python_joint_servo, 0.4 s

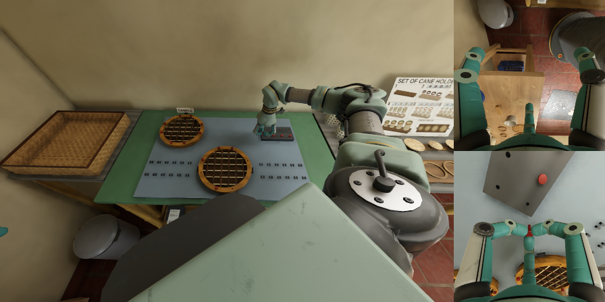R joints 70 66 -87 85 -123 88 26, 470 -478 67, 0 0 -100, -85 53 0, 8, tips 0 -12 132, 10 6 132, -10 5 131. L joints 114 77 -95 120 -123 129 -93, 358 401 317, 0 0 -100, 0 -100 0, 142, tips 0 82 147, 71 -41 147, -71 -41 147. Torso joints 417. Base. Head -30 53. Camera 89 -39 644, 52 -31 -80, -51 -86 0
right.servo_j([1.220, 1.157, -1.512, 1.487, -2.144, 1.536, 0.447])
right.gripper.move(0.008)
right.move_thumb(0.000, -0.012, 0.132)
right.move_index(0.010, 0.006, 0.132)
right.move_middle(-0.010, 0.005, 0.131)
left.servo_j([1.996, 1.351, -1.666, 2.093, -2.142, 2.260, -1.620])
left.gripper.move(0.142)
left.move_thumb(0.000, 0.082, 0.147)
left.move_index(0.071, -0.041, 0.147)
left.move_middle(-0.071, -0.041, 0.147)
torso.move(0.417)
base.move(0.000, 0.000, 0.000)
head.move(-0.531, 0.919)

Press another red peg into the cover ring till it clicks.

right.servo_j([1.252, 1.029, -1.551, 1.806, -2.280, 1.624, 0.866])
right.gripper.move(0.000)
right.move_thumb(0.000, -0.002, 0.126)
right.move_index(-0.004, -0.002, 0.121)
right.move_middle(0.003, -0.002, 0.121)
left.servo_j([1.997, 1.351, -1.666, 2.092, -2.142, 2.260, -1.621])
